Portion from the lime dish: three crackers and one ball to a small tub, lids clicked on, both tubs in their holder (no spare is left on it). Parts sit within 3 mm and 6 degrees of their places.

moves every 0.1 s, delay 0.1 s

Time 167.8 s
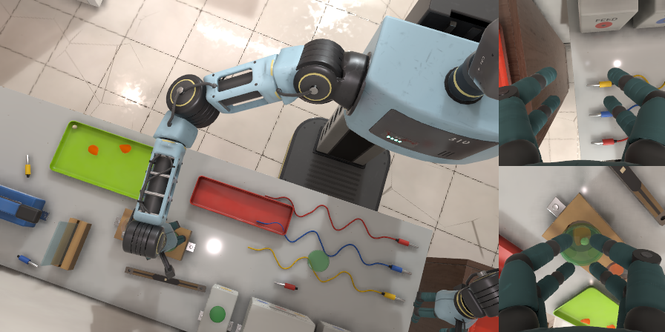C579 R451761255500600501410500456018t519482630i519516630m481517630r481483630e475705327 L610747209484593466409500541053t518535631i519466631m481466631r481535631e688716254

Rt500501500i500499500m500499500r500501500
R501501501t500496502i500506503m500506503r500494503
R501502501
R501504501r500492503
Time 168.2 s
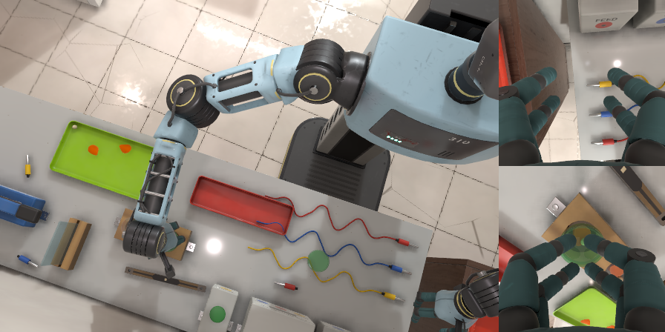C579 R451762255500600501410501456012t519485630i519513629m481513629r481487629e475705327 L610747209484593466409500541053t518535631i519466631m481466631r481535631e688716254

R501505501i500504501
R501505501
R501506500
R501507501
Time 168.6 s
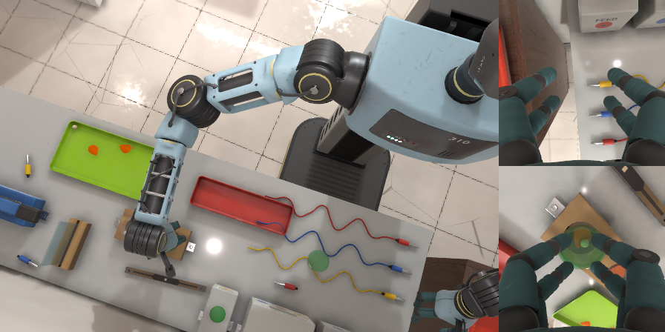C579 R451763255500600500410500456020t519482631i519518631m481518631r481482631e475706327 L610747209484593466409500541053t518535631i519466631m481466631r481535631e688716254

R501509500t500499500
R500510500m500501500
R500511500i500501500
Rr500498501
